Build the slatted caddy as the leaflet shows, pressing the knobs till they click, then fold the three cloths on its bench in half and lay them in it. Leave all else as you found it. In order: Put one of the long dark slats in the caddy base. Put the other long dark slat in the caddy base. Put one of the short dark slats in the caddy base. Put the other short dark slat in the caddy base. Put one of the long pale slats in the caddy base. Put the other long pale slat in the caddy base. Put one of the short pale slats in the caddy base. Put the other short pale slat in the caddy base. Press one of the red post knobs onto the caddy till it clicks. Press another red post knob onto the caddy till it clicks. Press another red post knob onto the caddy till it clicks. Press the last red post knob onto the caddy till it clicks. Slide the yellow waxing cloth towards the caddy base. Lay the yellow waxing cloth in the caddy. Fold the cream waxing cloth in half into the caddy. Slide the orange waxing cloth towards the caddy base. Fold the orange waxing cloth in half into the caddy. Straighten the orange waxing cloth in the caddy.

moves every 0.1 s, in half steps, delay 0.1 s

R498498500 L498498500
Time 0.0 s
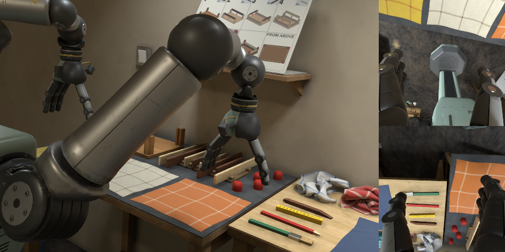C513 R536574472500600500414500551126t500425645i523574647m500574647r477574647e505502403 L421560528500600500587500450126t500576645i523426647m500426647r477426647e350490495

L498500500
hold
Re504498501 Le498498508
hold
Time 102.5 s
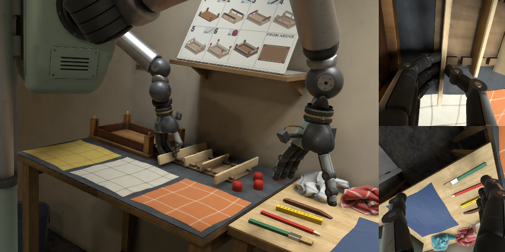C513 R573574456500600500453500588126t500425645i523574647m500574647r477574647e536457408 L495606595525597503579481442002t500512644i523492647m500492646r477493646e423496626

hold
hold
hold
hold
hold
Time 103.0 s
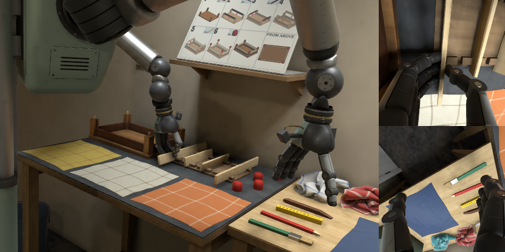C513 R573574456500600500453500588126t500425645i523574647m500574647r477574647e536457408 L495606595525597503579481442002t500512644i523492647m500492646r477493646e423496626

hold
hold
hold
hold
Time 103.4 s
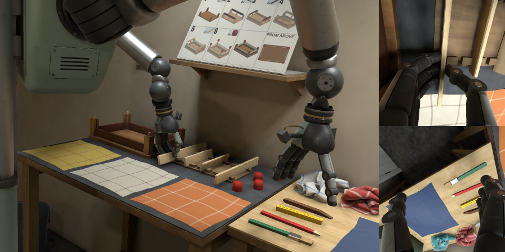C513 R573574456500600500453500588126t500425645i523574647m500574647r477574647e536457408 L495606595525597503579481442002t500512644i523492647m500492646r477493646e423496626

hold
hold
hold
hold
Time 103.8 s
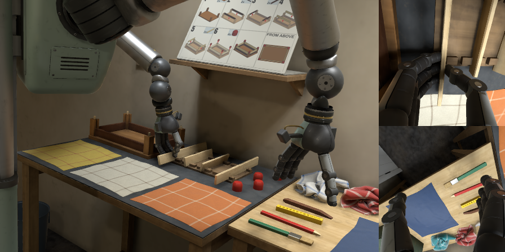C513 R573574456500600500453500588126t500425645i523574647m500574647r477574647e536457408 L495606595525597503579481442002t500512644i523492647m500492646r477493646e423496626

hold
hold
hold
hold
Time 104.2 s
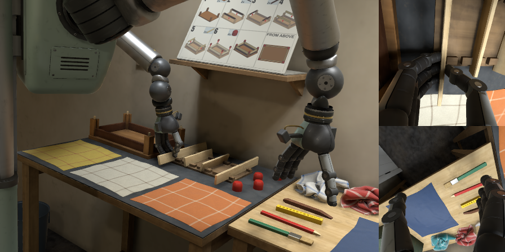C513 R573574456500600500453500588126t500425645i523574647m500574647r477574647e536457408 L495606595525597503579481442002t500512644i523492647m500492646r477493646e423496626

hold
hold
hold
hold
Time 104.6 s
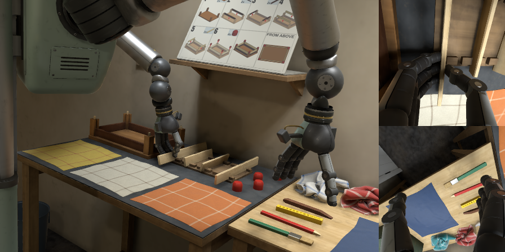C513 R573574456500600500453500588126t500425645i523574647m500574647r477574647e536457408 L495606595525597503579481442002t500512644i523492647m500492646r477493646e423496626

hold
hold
hold
hold
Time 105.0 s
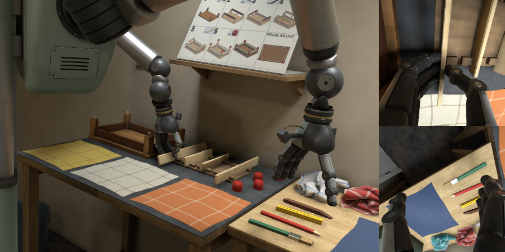C513 R573574456500600500453500588126t500425645i523574647m500574647r477574647e536457408 L495606595525597503579481442002t500512644i523492647m500492646r477493646e423496626

hold
hold
Lt500478489i500514493m500514493r500515493
hold
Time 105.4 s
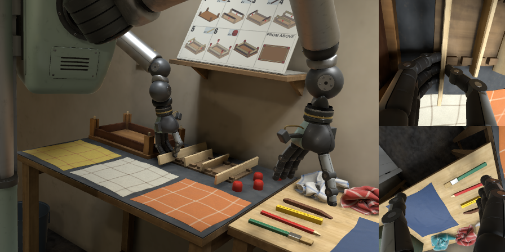C513 R573574456500600500453500588126t500425645i523574647m500574647r477574647e536457408 L495606595525597503579481442002t500512644i523492647m500492646r477493646e423496626

hold
hold
hold
hold
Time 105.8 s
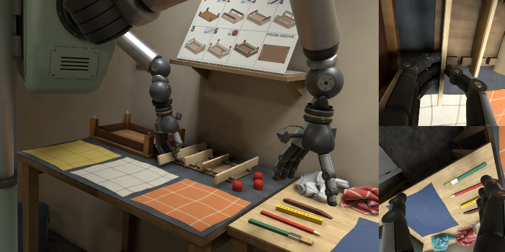C513 R574574456500600500453500588126t500425645i523574647m500574647r477574647e536457408 L495606595525597503579481442002t500512644i523492646m500492646r477493646e423496626

hold
hold
L496484501502500500500
L493468503503500503500
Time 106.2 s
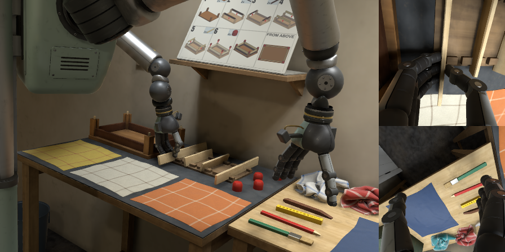C513 R574575456500600500453500588126t500425645i523574647m500574647r477574647e536457408 L495605595525597503579482442002t500512644i523492646m500492646r477493646e422495626

L497452497508500510500
L498442491512498517500
L496432489514498518500
L491430488511500515500
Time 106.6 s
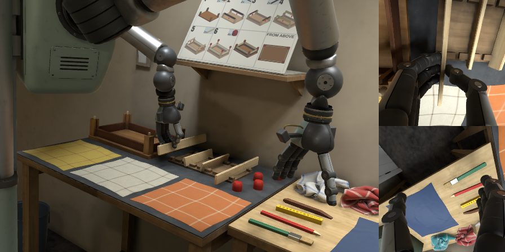C513 R574574457500600500453500588126t500425645i523574647m500574647r477574647e536457408 L494594594515598511581494441002t500512644i523492646m500492646r477493646e429489625

L487432487508500510500e529456488
L482440488506498508500
L479458493505492507500
L480476498501484504500e512476492
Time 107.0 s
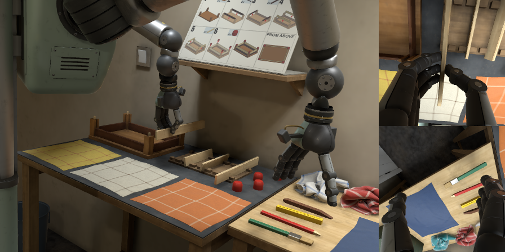C513 R573574456500600500453500588126t500425645i523574647m500574647r477574647e536457408 L491582592510598515582501442002t500512644i523492646m500492646r477493646e432482623

L481486502502476502500e510474494
L481490504500472502500e505482495
L476490505500472502500e501490496
L473490508500472502500e496486499
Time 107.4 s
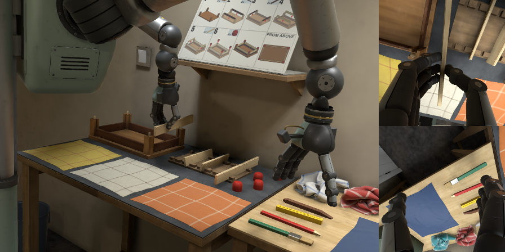C513 R574575456500600500453500588126t500425645i523574647m500574647r477574647e536457408 L486579593504598517592503461002t500512644i523492646m500492646r477493646e433476622

L471492510500472502500e497478497
L473492510502472502500
L473494512502474502500
L472494514500474502500
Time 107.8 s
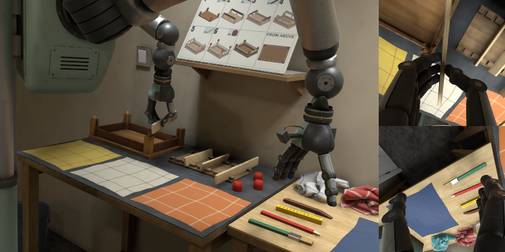C513 R573575456500600500453500588126t500425645i523574647m500574647r477574647e536457408 L480578595498598518598505481002t500512644i523492646m500492646r477493646e431473623

L472496514500472502500
L472496514500472502500
L474498515502472502500
L476498515502472502500
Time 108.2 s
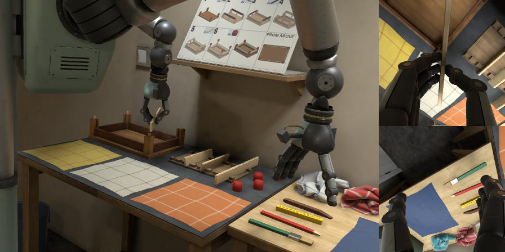C513 R573574456500600500453500588126t500425645i523574647m500574647r477574647e536457408 L475577599493598516600506503002t500512644i523492646m500492646r477493646e426474624

L476498515500474502500e485496503
L476498517500472502500e487492501
L473498519500472502500e485486501
L473500519502472502500e485490503
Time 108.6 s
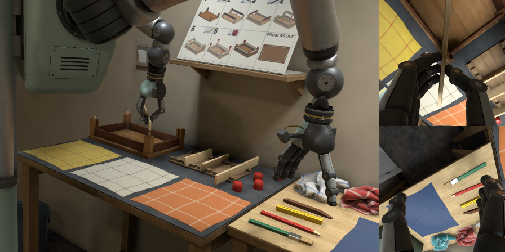C513 R574574456500600500453500588126t500425645i523574647m500574647r477574647e536457408 L469577603488598514597508524002t500512644i523492646m500492646r477493646e422472625

L473500519502472502500e483500504
L473500520500472502500e478508505
L473500520500474502500e474506506
L473502520502472502500e478506505
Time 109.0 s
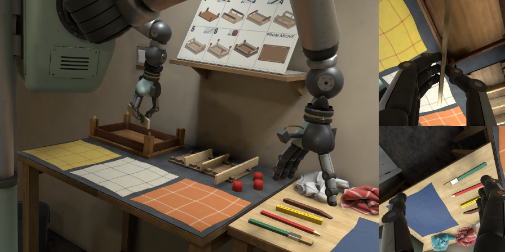C513 R574574456500600500453500588126t500425645i523574647m500574647r477574647e536457408 L465577607485598512591509541002t500512644i523492646m500492646r477493646e418473626

L475502519502472502500e483508504
L477500519500472502500e481506504
L480502518500472502500e481504504
L480502516502472502500
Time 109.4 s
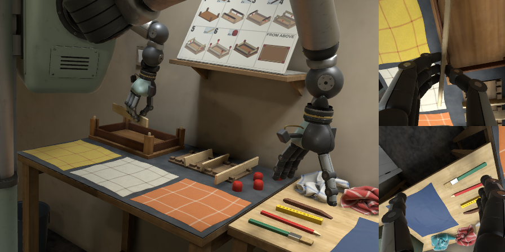C513 R573574456500600500453500588126t500425645i523574647m500574647r477574647e536457408 L459578611481598508580511560002t500512644i523492646m500492646r477493646e413474627

L485502513502472502500
L489504512500474502500
L492504508500476502500
L495504505502478502500
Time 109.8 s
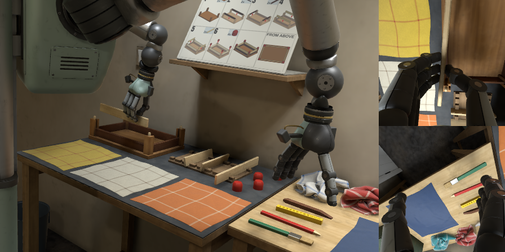C513 R573574457500600500453500588126t500425645i523574647m500574647r477574647e536457408 L457579614478598504565512575002t500512644i523492646m500492646r477493646e409476627

L499512504502488500500
L501516504
L502510502
L500502498500500500500
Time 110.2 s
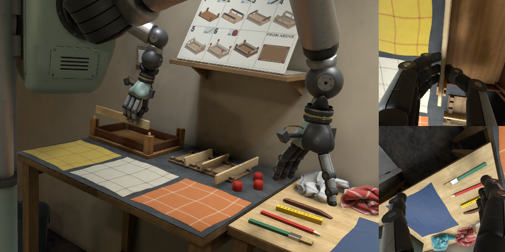C513 R573574457500600500453500588126t500425645i523574647m500574647r477574647e536457408 L457582615477597503559512580002t500512644i523492646m500492646r477493646e410477627

L498500498
hold
hold
L496500499500500498500
L496504499
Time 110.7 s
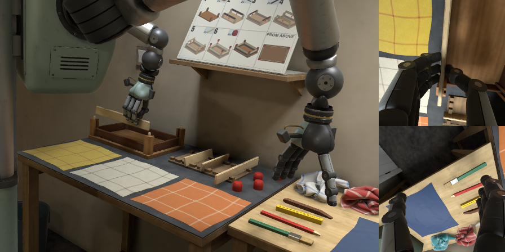C513 R573574457500600500453500588126t500425645i523574647m500574647r477574647e536457408 L457582615478597502559511580002t500512644i523492646m500492646r477493646e410478628

L497506497501500496500
L494506499503500497500
L494506499503500497500
L496506499
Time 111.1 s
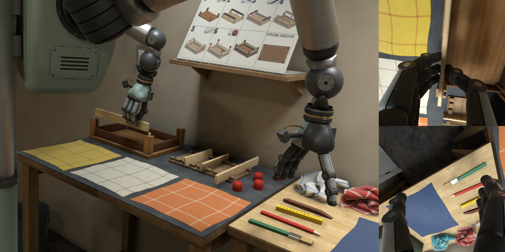C513 R573574457500600500453500588126t500425645i523574647m500574647r477574647e536457408 L456584615480598504559509580002t500512644i523492646m500492646r477493646e408479628

L496506499
L498508500
L498508498
L498506498
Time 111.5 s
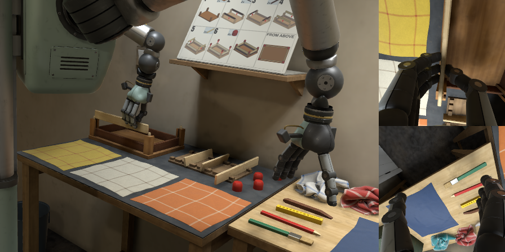C513 R573574457500600500453500588126t500425645i523574647m500574647r477574647e536457408 L456586615481598504559509580002t500512644i523492646m500492646r477493646e408479628

L498506500
L498506500
L498506500
L498506498
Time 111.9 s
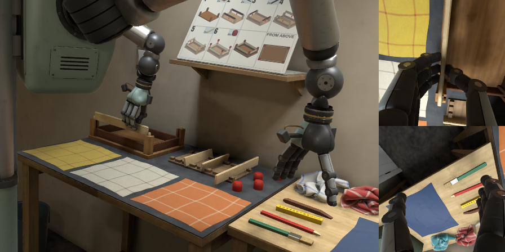C513 R573574457500600500453500588126t500425645i523574647m500574647r477574647e536457408 L456588615480598504559509580002t500512644i523492646m500492646r477493646e409480628

L498508498
L498510500
L498510500500500498500
L498510500
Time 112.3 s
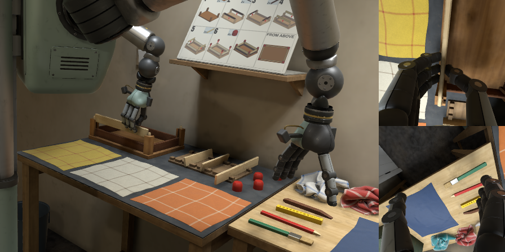C513 R573574457500600500453500588126t500425645i523574647m500574647r477574647e536457408 L456590615481598504559508580002t500512644i523492646m500492646r477493646e409481628

L498510500
L498508498e513498499
L498510498
L498510500
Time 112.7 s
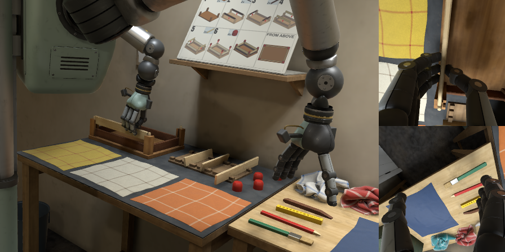C513 R573574456500600500453500588126t500425645i523574647m500574647r477574647e536457408 L456592615481598504559508580002t500512645i523492646m500492646r477493646e410481628

L498510500
L498510500
L498508500
L498508498
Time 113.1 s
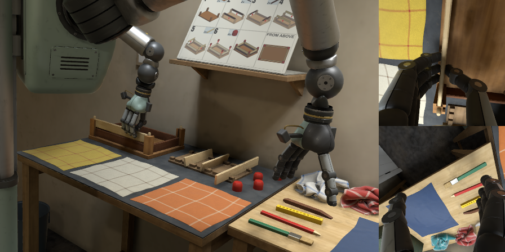C513 R573574457500600500453500588126t500425645i523574647m500574647r477574647e536457408 L456595615481598504559508580002t500512645i523492646m500492646r477493646e411483628

hold
hold
hold
Lt500488495i500507497m500507497r500507497
Lt500499500i500501500m500501500r500501500
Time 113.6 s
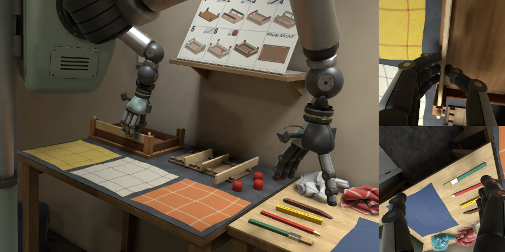C513 R573574457500600500453500588126t500425645i523574647m500574647r477574647e536457408 L456596615481598504559508580002t500512645i523492646m500492646r477493646e411483628

Lt500501500i500499500m500499500r500499500
L498500500
Lt500500499i500499499m500499499r500499499
Lt500501500i500499500m500499500r500499500
Lt500505500i500495500m500494500r500495500
Lt500506500i500493500m500493500r500492500
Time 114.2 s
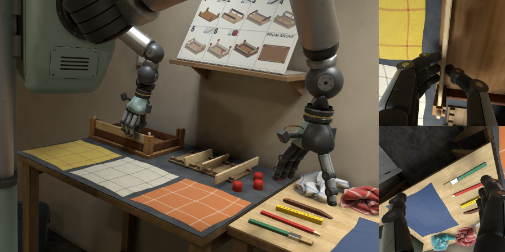C513 R573574457500600500453500588126t500425645i523574647m500574647r477574647e536457408 L456596615481598504559508580007t500515645i523490646m500490646r477490647e411483628

Lm500494500r500493500
Lt500502500
Lt500499500
hold
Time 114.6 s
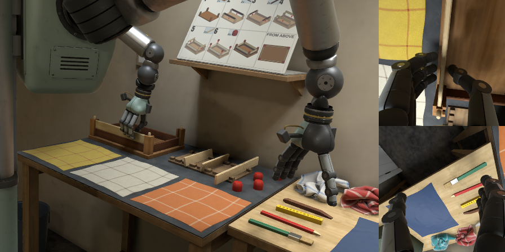C513 R573574457500600500453500588126t500425645i523574647m500574647r477574647e536457408 L456596615481598504559508580018t500519645i523483646m500484646r477483647e411483628

Lt500499500
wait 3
L498480500
L499460496
L501444486
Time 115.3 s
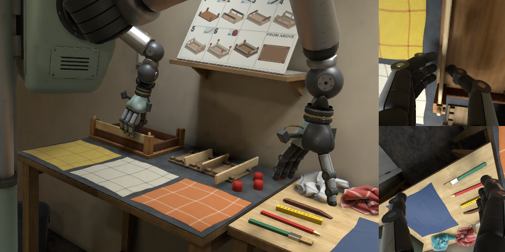C513 R574574457500600500453500588126t500425645i523574647m500574647r477574647e536457408 L456593615481598504559508580017t500519645i523483646m500483646r477483647e411482628

L503438476
L511454468500492498500
L519478463503482497500e523486497
L527494463503476497500e533490497
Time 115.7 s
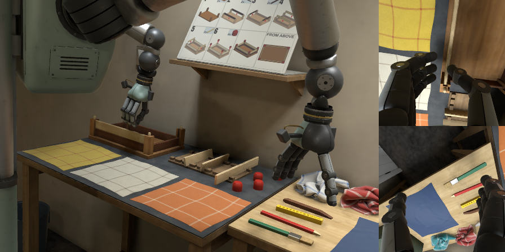C513 R573574456500600500453500588126t500425645i523574647m500574647r477574647e536457408 L458583610482598504556507582017t500519645i523483646m500483646r477483647e409479628

L533498464501472494500e538496494
L533500464501472494500
L536500461502472492500
L540500460504470493500
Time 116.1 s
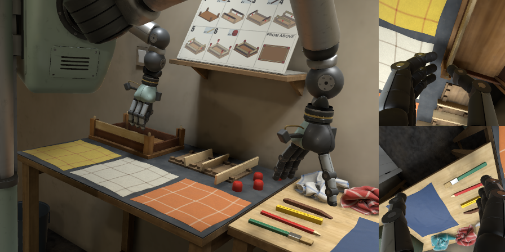C513 R574574457500600500453500588126t500425645i523574647m500574647r477574647e536457409 L467583600487599502535503593017t500519645i523483646m500483646r477483647e418477627

L542500460504470493500
L544500459502470492500
L546500459502472492500
L546500459502472492500
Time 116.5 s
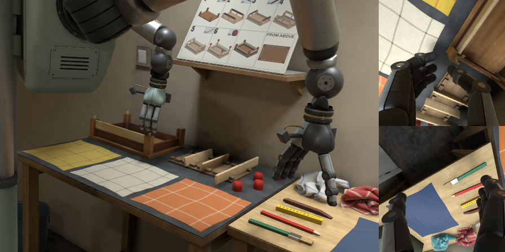C513 R574575456500600500453500588126t500425645i523574647m500574647r477574647e536457408 L475583593491600502516500599017t500519645i523483646m500483646r477483647e425478625

L547500457502470492500e553498481
L546502459504470493500
L548502462504472493500
L550502462502470492500
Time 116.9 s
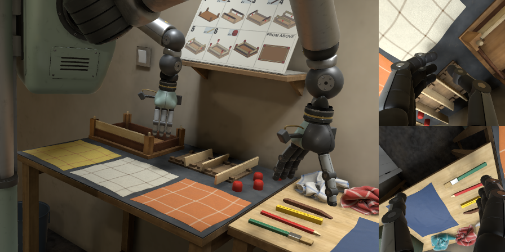C513 R574574456500600500453500588126t500425645i523574647m500574647r477574647e536457408 L488584583496600503491497600017t500519645i523483646m500483646r477483647e439478621

L550502462502470492500
L554502461502470492500
L560504462504470493500
L563504465504472493500
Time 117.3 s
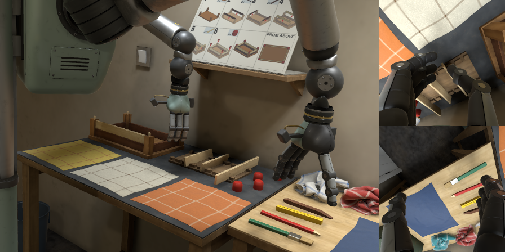C513 R573574456500600500453500588126t500425645i523574647m500574647r477574647e536457408 L499584575500600504471497596017t500519645i523483646m500483646r477483647e447480617

L565506466502472492500e556506461
L570506465502472490500
L569508466504472491500
L566510470504472493500
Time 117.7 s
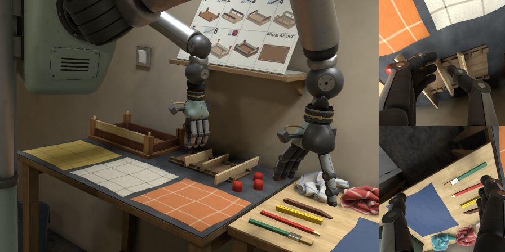C513 R574575456500600500453500588126t500425645i523574647m500574647r477574647e535458408 L514586567504600506451497587017t500519645i523483646m500483646r477483647e460482608

L568512472502470492500
L565514476502470490500
L562516479504470491500
L555518484504472493500
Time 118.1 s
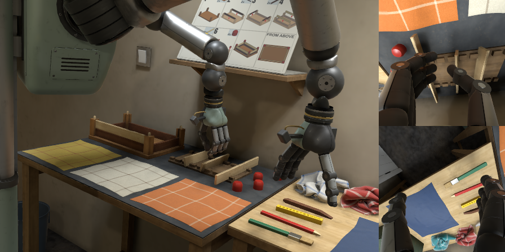C513 R574575456500600500453500588126t500425645i523574647m500574647r477574647e535458408 L531590561508599511430498571017t500519645i523483646m500483646r477483647e473488595

L550520489502474492500
L540524495502478492500
L531526499501488494500
L522528503500494498500
